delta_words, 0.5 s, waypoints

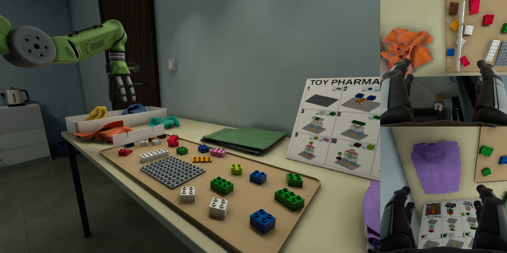R 410 43 280, 0 100 0, -66 0 75, 126, tips 18 -74 147, 18 74 147, -18 74 147, -18 -74 147. L -289 64 784, 0 100 0, 66 0 -75, 126, tips 18 74 147, 18 -74 147, -18 -74 147, -18 74 147. Base. Camera 1031, -1 24 97, 100 3 0

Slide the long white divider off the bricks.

R left 16 down 7 away 13 cw 2 close 16t500513500i500488500m500488500r500512500 L right 4 down 5 near 1 close 16t500487500i500513500m500513500r500487500 B500500500
